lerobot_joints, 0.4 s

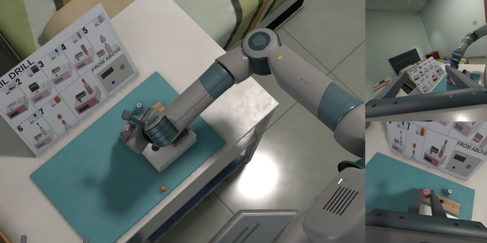R joints 72 12 -96 97 -140 77 81, 654 58 80, 50 9 -86, 19 -98 0, 26. L joints 3 33 47 122 105 -81 134, 489 414 388, 70 -71 -7, -70 -68 -21, 128. Torso joints 721. Camera 178 327 1721, 22 -23 -95, -72 -70 1
{"right_j1.pos": 71.5, "right_j2.pos": 12.1, "right_j3.pos": -95.8, "right_j4.pos": 96.7, "right_j5.pos": -139.6, "right_j6.pos": 76.8, "right_j7.pos": 81.3, "right_grip.pos": 20, "left_j1.pos": 3.0, "left_j2.pos": 33.0, "left_j3.pos": 46.8, "left_j4.pos": 122.2, "left_j5.pos": 104.6, "left_j6.pos": -80.7, "left_j7.pos": 134.5, "left_grip.pos": 100, "t1.pos": 720.6}

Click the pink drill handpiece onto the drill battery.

{"right_j1.pos": 75.7, "right_j2.pos": 13.7, "right_j3.pos": -94.4, "right_j4.pos": 100.7, "right_j5.pos": -135.2, "right_j6.pos": 77.8, "right_j7.pos": 78.9, "right_grip.pos": 0, "left_j1.pos": 3.0, "left_j2.pos": 33.0, "left_j3.pos": 46.8, "left_j4.pos": 122.3, "left_j5.pos": 104.6, "left_j6.pos": -80.7, "left_j7.pos": 134.5, "left_grip.pos": 100, "t1.pos": 720.8}
